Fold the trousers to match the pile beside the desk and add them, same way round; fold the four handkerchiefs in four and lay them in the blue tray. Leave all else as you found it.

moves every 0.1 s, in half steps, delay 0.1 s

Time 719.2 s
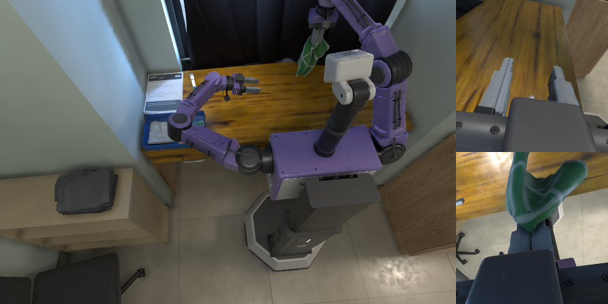C562 R584685471500600500600500500006e619650397 L532743469597524508508500400044e449707389

R501492492500534500500e501498496 L517496493500500494500
R501494492500534500500e507496498 L517496493500500494500
R500494494500534500500e507496498 L516496495500500494500
R500494494500534500500 L516496497502500494500
R499494496500524500500 L511498497502500494500
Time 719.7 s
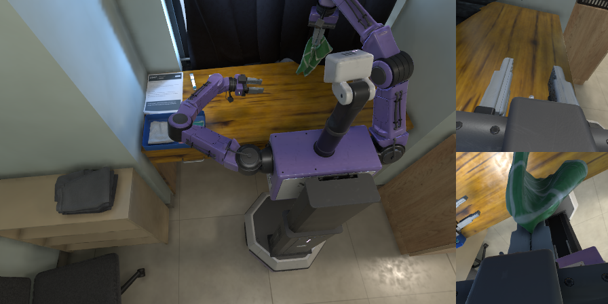C562 R584684470500600500597500475006e619649396 L535742468598520508508500400044e449708390

L507498498
hold
hold
hold
hold
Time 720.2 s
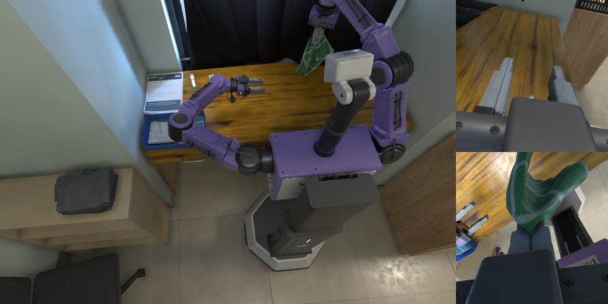C562 R584683469500600500594500465006e618649395 L537742468598517508508500400044e449709390

hold
hold
hold
hold
hold
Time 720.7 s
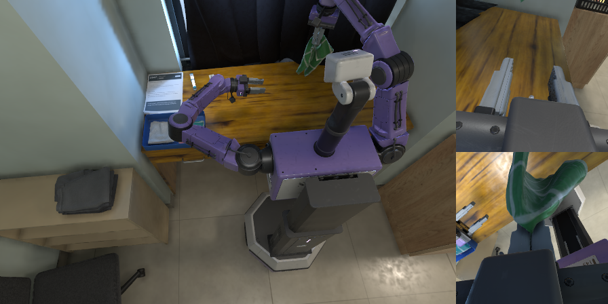C562 R584683469500600500594500465006e618649396 L537742468598517508508500400044e449709390

hold
hold
hold
hold
hold
